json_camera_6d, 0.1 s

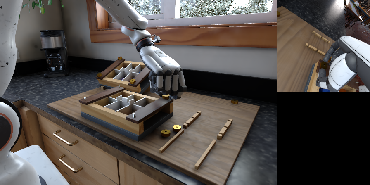R 99 22 679, 2 94 33, 70 22 -68, 14, tips 24 41 154, 25 92 157, 9 61 105, -14 57 94, -30 56 84. Base. Camera 334, -3 -94 -33
{"arm": {"position": [0.099, 0.022, 0.679], "rotation": [0.714, -0.246, 0.656, 0.700, 0.217, -0.680], "gripper": 0.014, "thumb": [0.024, 0.041, 0.154], "index": [0.025, 0.092, 0.157], "middle": [0.009, 0.061, 0.105], "ring": [-0.014, 0.057, 0.094], "little": [-0.030, 0.056, 0.084]}, "base": [0.000, 0.000, 0.000]}

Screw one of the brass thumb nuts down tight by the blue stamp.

{"arm": {"position": [0.099, 0.021, 0.678], "rotation": [0.343, -0.320, 0.883, 0.939, 0.088, -0.333], "gripper": 0.014, "thumb": [0.024, 0.041, 0.155], "index": [0.025, 0.092, 0.156], "middle": [0.008, 0.062, 0.105], "ring": [-0.014, 0.057, 0.094], "little": [-0.029, 0.055, 0.085]}, "base": [0.000, 0.000, 0.000]}
